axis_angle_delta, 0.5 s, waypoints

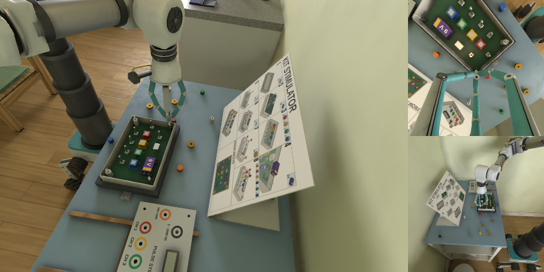R 486 -207 90, 0 -1 -100, -25 97 -1, 8, tips 0 -9 199, 9 6 199, -10 6 199. Base. Camera 627 -631 557, -4 62 -78, 98 16 8

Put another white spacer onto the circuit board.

position: -0.1 -0.3 -0.7; rotation: 0.82 0.57 0.03 0.9; gripper: 0.0; thumb: 0.0 0.8 -0.3; index: -1.2 -0.5 -0.5; middle: 1.5 -0.8 -0.6
base: 0.0 0.0 0.0
